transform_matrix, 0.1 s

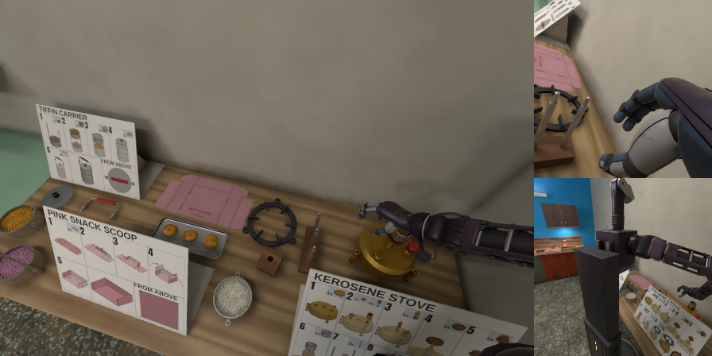R 422 -309 214, 19 37 -91, 82 45 35, 34, tips 12 16 105, 20 63 106, 5 62 105, -8 34 56, -18 33 50. Base. Camera 126 -10 817, 62 -5 -78, -8 -100 0
matrix: -0.540 0.821 0.185 0.422 0.812 0.451 0.370 -0.309 0.220 0.350 -0.910 0.214; gripper: 0.034; thumb: 0.012 0.016 0.105; index: 0.020 0.063 0.106; middle: 0.005 0.062 0.105; ring: -0.008 0.034 0.056; little: -0.018 0.033 0.050
base: 0.000 0.000 0.000

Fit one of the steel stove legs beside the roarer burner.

matrix: -0.439 0.886 0.150 0.428 0.826 0.331 0.456 -0.291 0.354 0.324 -0.877 0.204; thumb: 0.013 0.017 0.105; index: 0.020 0.063 0.105; middle: 0.005 0.062 0.106
